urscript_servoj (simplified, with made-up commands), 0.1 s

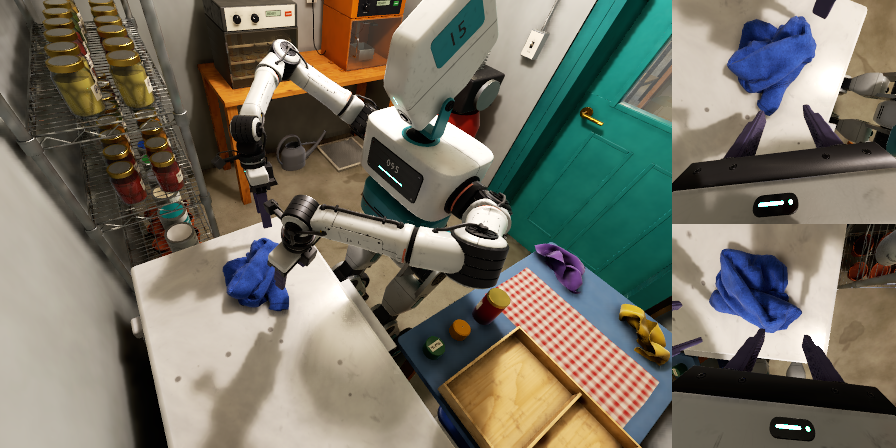R joints 130 37 -126 99 -53 68 -123, 465 -155 981, 0 20 -98, -20 -96 -20, 70. L joints 117 23 -111 87 122 -73 -13, 491 57 980, 0 -20 -98, -93 -36 7, 70. Torso joints 313. Base. Camera 693 451 1646, -43 -52 -73, -82 56 9
right: servoj([2.2634, 0.6484, -2.2040, 1.7300, -0.9188, 1.1955, -2.1386])
right: rq_move(116)
left: servoj([2.0455, 0.4099, -1.9455, 1.5138, 2.1308, -1.2730, -0.2290])
left: rq_move(116)
set_torso([0.313])
set_base([0.000, 0.000, 0.0000])

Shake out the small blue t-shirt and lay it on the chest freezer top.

right: servoj([2.2431, 0.6578, -2.2137, 1.7419, -0.9410, 1.1621, -2.1260])
left: servoj([2.0112, 0.3901, -1.9364, 1.4957, 2.1146, -1.2572, -0.2786])
set_base([0.000, 0.000, 0.0001])
